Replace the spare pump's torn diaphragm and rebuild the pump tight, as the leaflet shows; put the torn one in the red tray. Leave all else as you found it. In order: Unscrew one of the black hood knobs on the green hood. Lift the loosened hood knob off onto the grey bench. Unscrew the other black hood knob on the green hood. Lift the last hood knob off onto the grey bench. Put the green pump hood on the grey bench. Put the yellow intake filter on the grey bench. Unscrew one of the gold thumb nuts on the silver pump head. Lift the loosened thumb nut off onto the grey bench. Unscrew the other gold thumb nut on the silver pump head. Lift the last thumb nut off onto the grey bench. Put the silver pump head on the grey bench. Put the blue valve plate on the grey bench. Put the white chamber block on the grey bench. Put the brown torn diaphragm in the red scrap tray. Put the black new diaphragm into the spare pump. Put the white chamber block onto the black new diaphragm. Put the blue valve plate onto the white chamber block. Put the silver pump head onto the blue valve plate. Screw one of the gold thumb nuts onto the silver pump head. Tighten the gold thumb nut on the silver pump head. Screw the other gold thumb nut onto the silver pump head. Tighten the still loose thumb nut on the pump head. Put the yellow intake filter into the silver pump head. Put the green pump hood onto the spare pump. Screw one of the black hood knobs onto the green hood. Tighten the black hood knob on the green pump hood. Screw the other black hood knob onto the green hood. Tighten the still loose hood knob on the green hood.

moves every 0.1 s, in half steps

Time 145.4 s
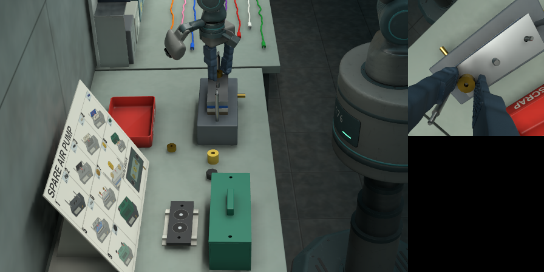C537 R500754655500600500412500453029e562617647

R498498513501622502500
R500498515501622502500
R504498513502622499500
R508498512502624499500
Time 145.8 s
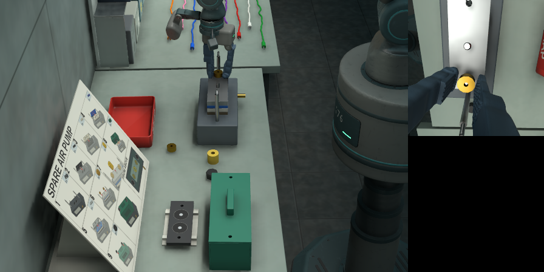C537 R500754658500600500408500538029e562617648

R512498511502624499500
R513498509501612502500
R512498505501590502500
R509496502500560500500
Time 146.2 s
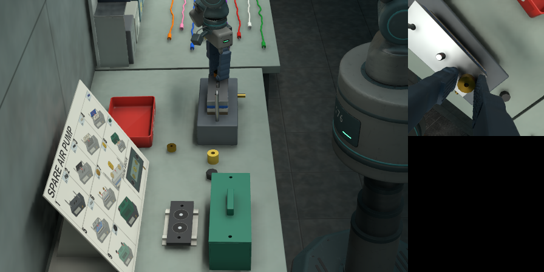C537 R502754660500600500458500591029e563617649

R505496496502528499500
R505496494502508499471
hold
R504498499500498500500
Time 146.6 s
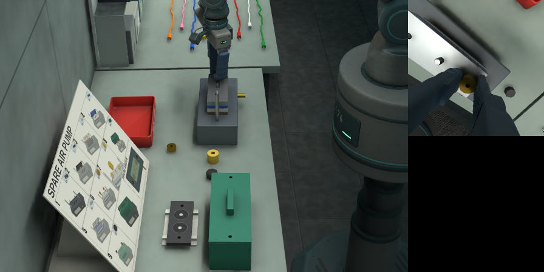C537 R502754660500600501465499594023e563616649

hold
hold
hold
R501498498498482501500
